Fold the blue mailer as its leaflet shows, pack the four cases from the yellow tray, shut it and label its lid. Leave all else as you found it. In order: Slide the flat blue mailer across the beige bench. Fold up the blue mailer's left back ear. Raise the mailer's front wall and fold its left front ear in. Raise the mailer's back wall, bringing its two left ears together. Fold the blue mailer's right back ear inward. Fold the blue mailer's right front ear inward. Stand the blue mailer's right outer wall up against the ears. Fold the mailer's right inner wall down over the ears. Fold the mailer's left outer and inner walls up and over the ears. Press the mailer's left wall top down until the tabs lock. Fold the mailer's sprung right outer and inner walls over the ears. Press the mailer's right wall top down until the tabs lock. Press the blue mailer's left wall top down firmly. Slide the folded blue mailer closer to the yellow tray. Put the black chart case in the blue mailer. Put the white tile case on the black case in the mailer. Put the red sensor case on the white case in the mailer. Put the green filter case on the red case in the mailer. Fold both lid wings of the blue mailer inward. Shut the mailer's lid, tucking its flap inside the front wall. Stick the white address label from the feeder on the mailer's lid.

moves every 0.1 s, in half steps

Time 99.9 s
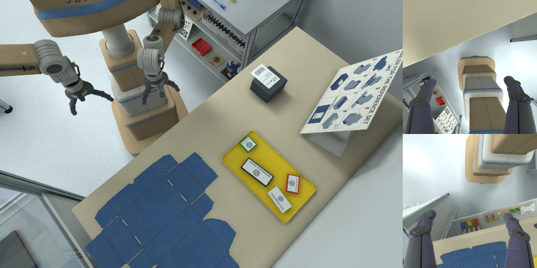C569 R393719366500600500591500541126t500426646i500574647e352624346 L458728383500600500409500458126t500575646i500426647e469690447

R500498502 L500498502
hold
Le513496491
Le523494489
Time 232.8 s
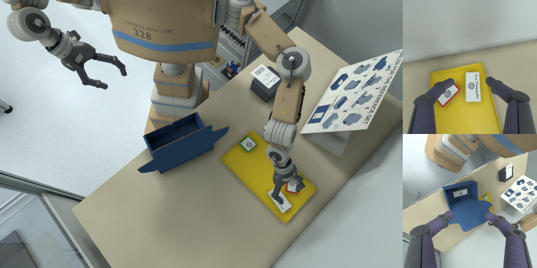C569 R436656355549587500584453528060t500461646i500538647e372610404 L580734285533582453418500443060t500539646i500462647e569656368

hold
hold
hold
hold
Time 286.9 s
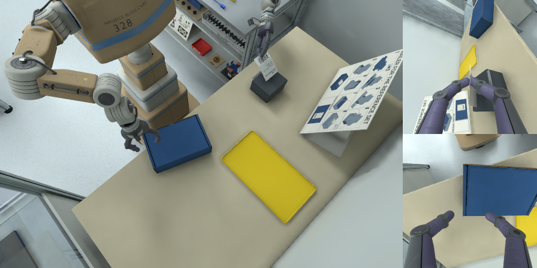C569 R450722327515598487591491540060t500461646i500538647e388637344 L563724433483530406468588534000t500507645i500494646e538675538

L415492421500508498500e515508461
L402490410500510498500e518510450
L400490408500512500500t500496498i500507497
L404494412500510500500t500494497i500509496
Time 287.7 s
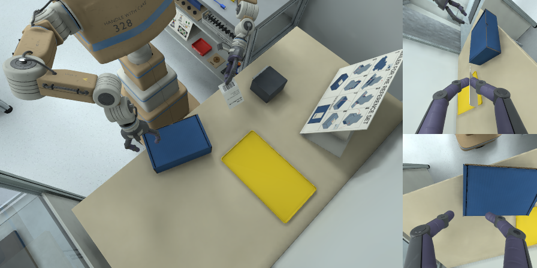C569 R450722327515598487591491540060t500461646i500538647e388637344 L525723397470530410473588538000t500507645i500494646e544683512

L402490410500510498500e492514396
L403492414500510498500
L405492414500508500500
L404492412500508500500
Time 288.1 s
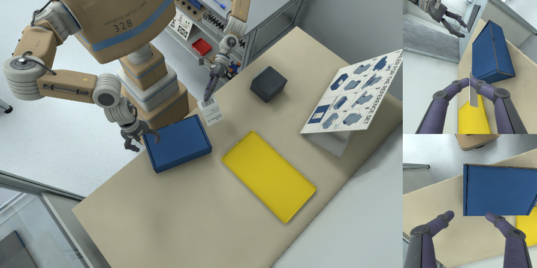C569 R450722327515598487591491540060t500461646i500538647e388637344 L502721374462530413477588541000t500506645i500494646e540687490

L402492410500510500500e455504390
L406492410500510500500e444498391
L406492412500510500500e432498391
L405492414500508500500
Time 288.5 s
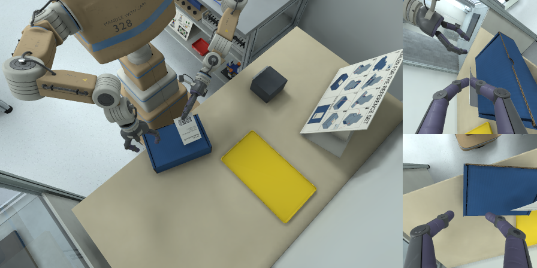C569 R449722327515598487591491540060t500461646i500538647e388637344 L483720356455530416480588542000t500506645i500494646e529687466

L413492421500508500500
L447494453
L485496488
Lt500493497i500512495
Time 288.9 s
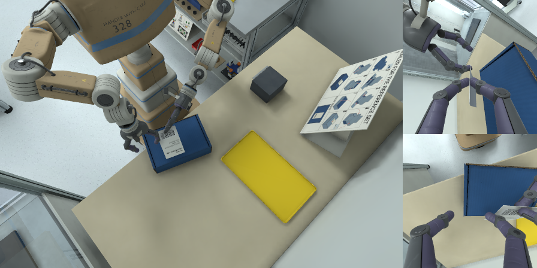C569 R449722327515598488591491540060t500461646i500538647e388637344 L468719342451530418482588543000t500506645i500494646e517687454

Lt500496498i500507497
Lt500497499i500505498
hold
hold
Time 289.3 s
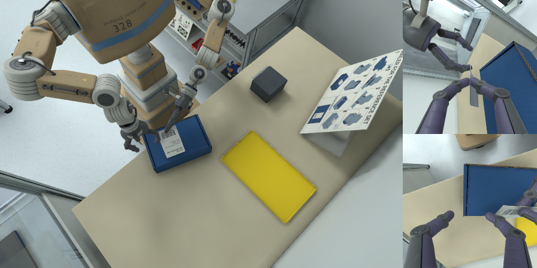C569 R449722327515598487591491540060t500461646i500538647e388637344 L468719342452530418482588543000t500507645i500494646e517687454

L502498504
hold
hold
hold
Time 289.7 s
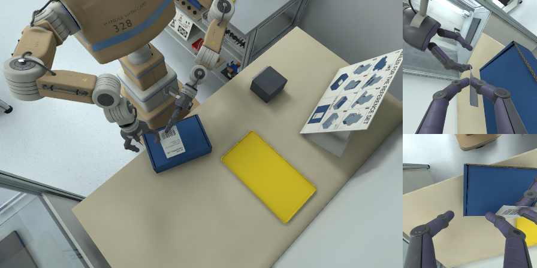C569 R449722327515598487591491540060t500461646i500538647e388637344 L468720342452530418481588543000t500507645i500494646e517687454

L499516508
R508496503500500496500 L499536512
R545498507511500475500 L496546518
R585498510522500452500 L493546521
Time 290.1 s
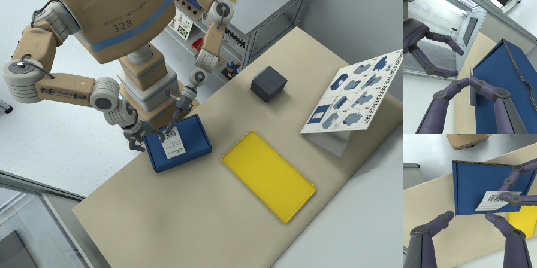C569 R457722328527596493589478539060t500461646i500538647e386639343 L468728345451530418482588543000t500507645i500494646e516691455

R600498508525502441500 L494536519
R602504508525502439500 L494526517
R582530508518502452500 L494520515e500506504
R556558505512502465500 L496516516e500504502
